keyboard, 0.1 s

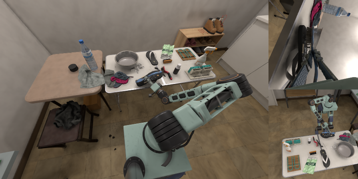R 118 647 555, -48 13 87, -52 -84 -16, 9. Base. Camera 730, 0 83 55, 100 0 0

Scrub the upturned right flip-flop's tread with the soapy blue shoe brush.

> d26 r13 w9 l2 x9
